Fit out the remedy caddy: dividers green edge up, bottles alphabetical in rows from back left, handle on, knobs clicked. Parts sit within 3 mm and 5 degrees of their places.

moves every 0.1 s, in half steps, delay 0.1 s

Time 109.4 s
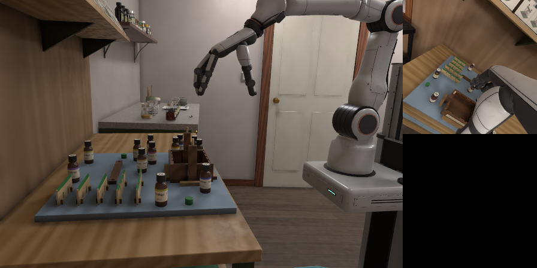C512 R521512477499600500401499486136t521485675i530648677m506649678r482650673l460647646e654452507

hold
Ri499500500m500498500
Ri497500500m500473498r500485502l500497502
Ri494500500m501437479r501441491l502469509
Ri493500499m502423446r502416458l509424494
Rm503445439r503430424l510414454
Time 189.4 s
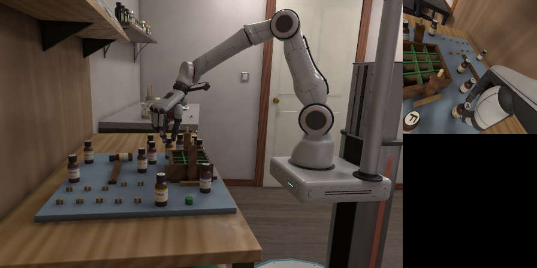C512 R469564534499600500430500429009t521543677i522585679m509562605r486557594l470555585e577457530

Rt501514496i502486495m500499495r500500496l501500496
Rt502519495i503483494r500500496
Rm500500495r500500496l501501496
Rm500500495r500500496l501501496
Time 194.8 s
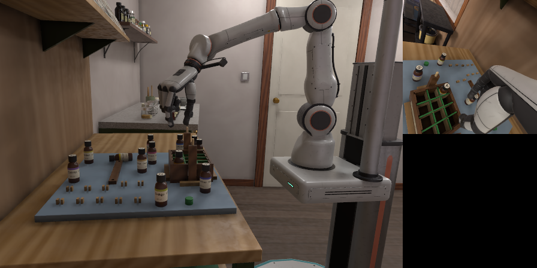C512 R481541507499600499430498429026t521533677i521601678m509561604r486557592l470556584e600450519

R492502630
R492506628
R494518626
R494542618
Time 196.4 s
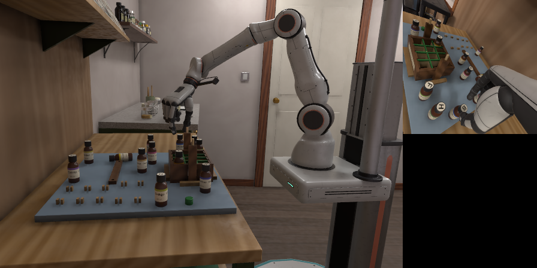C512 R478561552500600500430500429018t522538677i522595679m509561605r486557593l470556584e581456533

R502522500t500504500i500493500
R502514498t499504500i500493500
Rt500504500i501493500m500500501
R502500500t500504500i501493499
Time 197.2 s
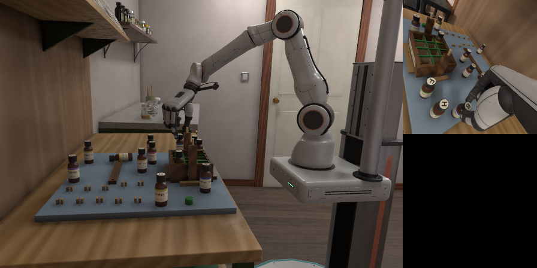C512 R478564552500600500430500429008t521544677i523584678m509562604r486557592l470556583e580456534

R500496500m500500495r500500496l501501496
R500492500m500500495r500500496l501501496
R502478498r500501496
R502458496m500500496r500501496l500501497
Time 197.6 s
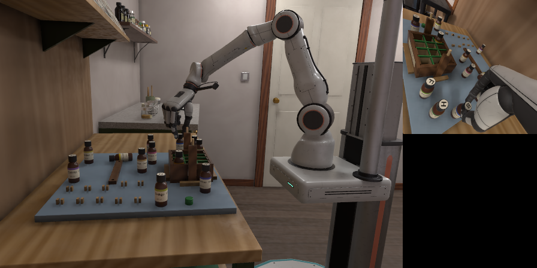C512 R478563552500600500430500429007t522544676i523583678m509561598r486557586l470557578e580456534

R503428484m500500496r500501496l500501497
R504404464
R507390432m500500496r499501496l500501497
R509390402
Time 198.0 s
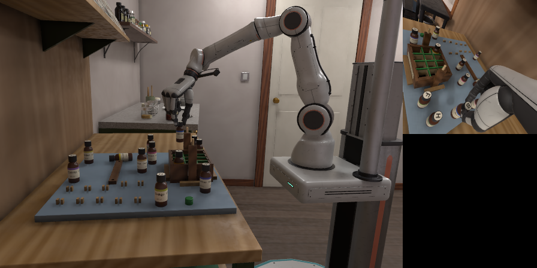C512 R479544544499600500430500429007t522544676i523583678m509562593r486558582l470558574e588453528

R508394380500500500500m500501497r499502498l500501498
R508408372
R510442372m500502498r500502499
R508476372
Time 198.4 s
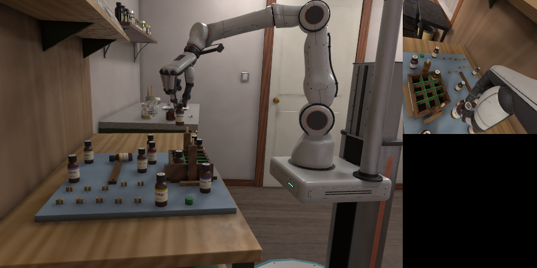C512 R480525517499600501430500429008t522544676i523583678m509563590r486560580l469559572e600450520

R508516372
R508550374
R507580398
R506596422
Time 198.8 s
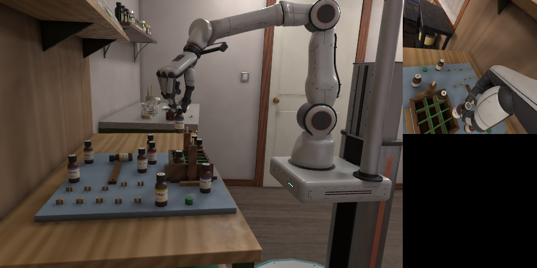C512 R482534491500600501430501429008t522544676i523583678m509564589r486561580l469559572e603450518

R504582454
R503554482
R502524498
R502510502
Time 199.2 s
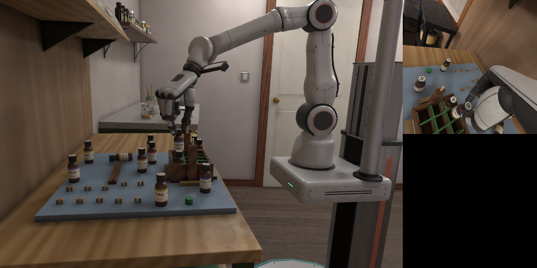C512 R482547485500600500430500429008t522544676i523583678m509564589r486561580l469559572e600450517

hold
hold
hold
hold
R502506502498500502500
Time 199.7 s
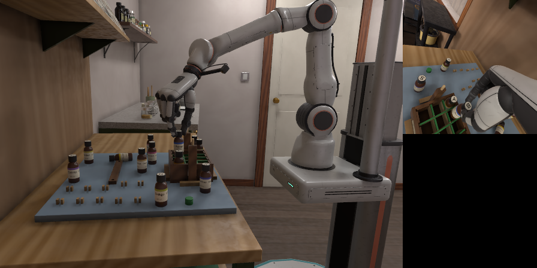C512 R482547485499600500430500429008t522544676i523583678m509564589r486561580l469559572e600450517

R502514504
R502520504
R502524502
R502534500
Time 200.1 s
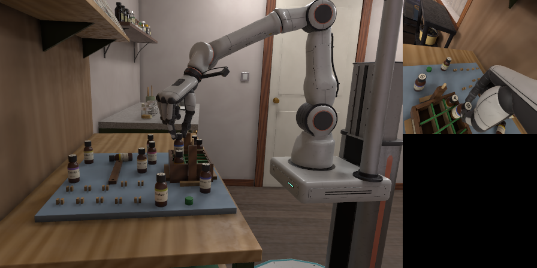C512 R482551485499600499430498429008t522544676i523583678m509564589r486561580l469559572e599451517

R502542500
R502542500
R500534502
R502522502
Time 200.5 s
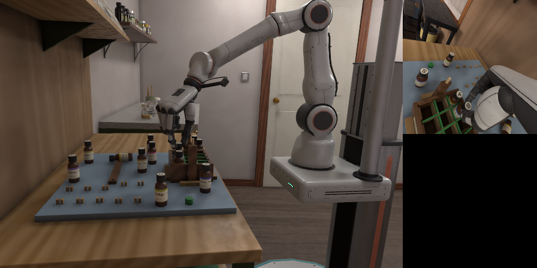C512 R482559485499600499430499429008t522544676i523583678m509564589r486561580l469559572e595451517

R502510502
hold
hold
R502502500t501509498i501491497
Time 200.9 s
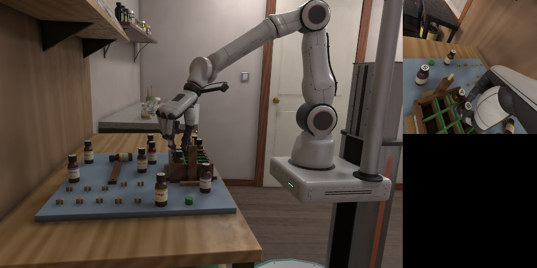C512 R482562485499600499430498429009t522544676i523584678m509564589r486561580l469559572e595451517

Rt500501500i500499500
Rt500499500i500501500
Rt500499500i500502500
R500498500t500498500i500502500
R500492500t500498500i499503500
R502476502t500491500i499511500m500498504r500499502l501498504
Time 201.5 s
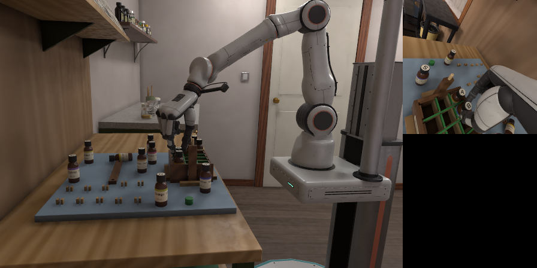C512 R482561485499600499430498429013t521541676i523587678m509564589r486561580l469559572e595451517

R502462502t500489500i499513500m500499505r500497509l500498504
R496460500t500492500m500499511r500499507l501498508
R488470497500502500500t500498500m500501507r500499504l501498506
R464486490500508500500t500502500m500500504r500500503l500500504
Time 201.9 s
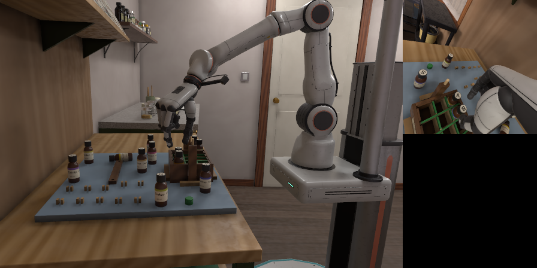C512 R481554485498600499429498429028t521532676i522600678m509562599r486559587l470556580e597451517

R435494485500516500500m500500503l500500502
R403498477500524500500t500501500m500500503r500500503l500500503
R385498470500528500500m500500503r500500503
R375498468500530502500m500500503r500500503
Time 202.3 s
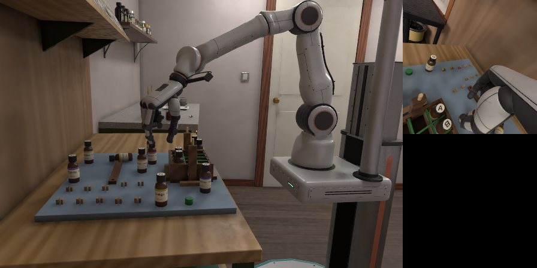C512 R462553480500600499419500441027t521533676i522600678m509562602r486558591l469556583e582454515

R373498468500530504500r500499502l501499501
R373496468500530504500m500500502r500499502
R373498468500530504500
R375498468500530504500
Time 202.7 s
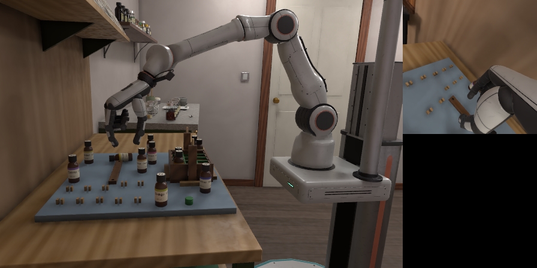C512 R435554473501600499408501460026t521533676i522600678m509562605r486557594l470555584e561464510

R381496470500528504500
R399496475500524506500
R413496478500522506500
R423498482502518506500
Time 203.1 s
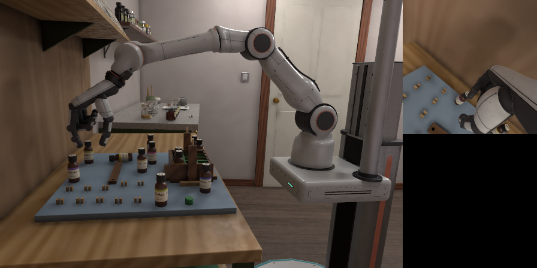C512 R412553467501600499402501478026t521533676i522600678m509562605r486557594l470555584e543480503

R439506487502514504500
R458514490500510504500
R482510497
R496500502
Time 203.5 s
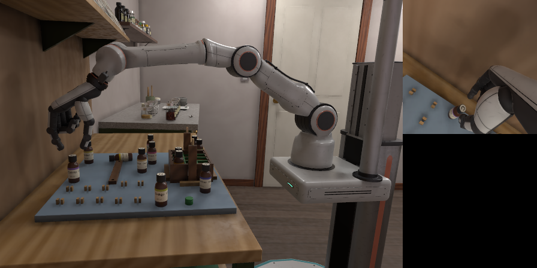C512 R402556465500600500401500485026t521533676i522600678m509562605r486557594l470555584e535491500

hold
hold
R500514502500502500500t500502500i499495499
R500528502t500504500i499494499
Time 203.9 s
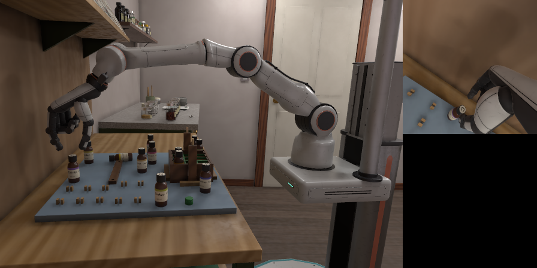C512 R402556465499600499401499486026t521534676i522599678m509562605r486557594l470555584e535491500

R500536502i500494500
R502530502t500503500i500496500
R502520502t500503500i500496500
R502512502t500503500i500495500
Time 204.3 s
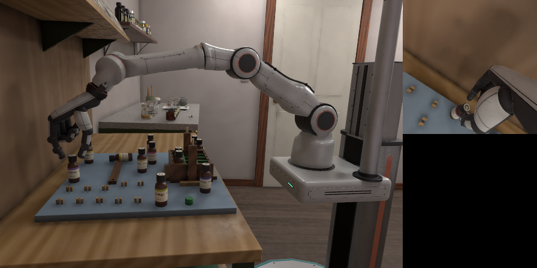C512 R402564465499600500401499486018t521538676i521593678m509562605r486557594l470555584e535492500

Rt500503500i500495500
Rt500503500i501495500
Rt500504500i501495500
Rt500504500i501495500
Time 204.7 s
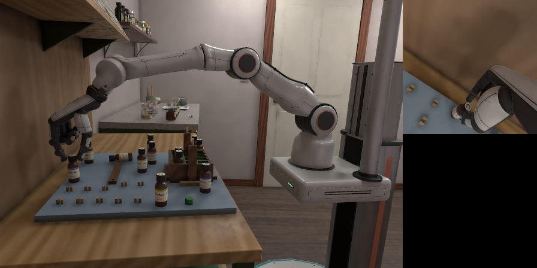C512 R402564465499600500401499486012t522542676i522587678m509562605r486557594l470555584e535492500

Rt500504500i500495500
Rt500502499i500497499
Rt500508498i501492497m500500498r500500497l500501498
R502492502t501515496i502486495m500499495r500500496l501500496
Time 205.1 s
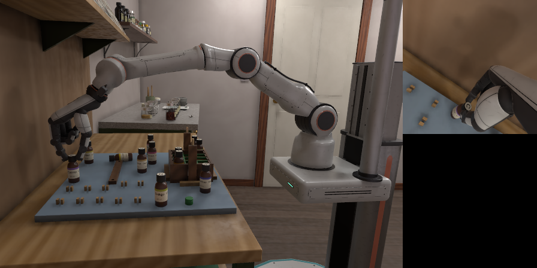C512 R402564465499600500401499486009t522543676i522584678m509562605r486557593l470555584e535492500

R502476502t501517495i502484494r500500496l501501496
R506454502t502518495m500500495r500500496l501501496
R520424507500496500500i503484495m500500495r500500496l501501496
R537402514500492500500r500500496
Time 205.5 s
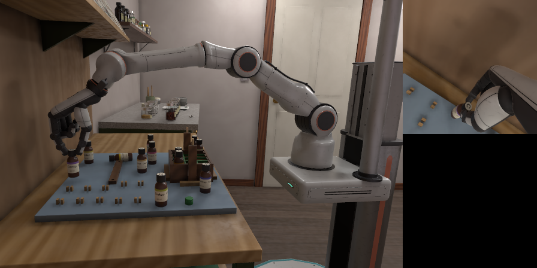C512 R403555465499600499401499485007t521544676i522583678m509562598r486557588l470556579e537489501

R559404525500490500500m500500496r500501496l500501497
R577422530500486498500m500500496r500501496l500501497
R590442534500482498500
R600464539500480498500m500500496r499501497l500501497
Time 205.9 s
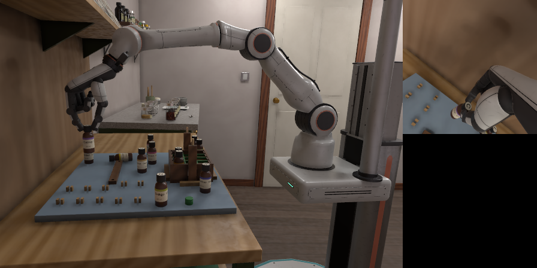C512 R418538471498600500403498475007t521544676i523584678m510562593r487558583l470557575e552471506

R610484543500480498500
R620494546500478498500m500501497r499502498l500501498
R626498548500476496500
R628500548500476496500
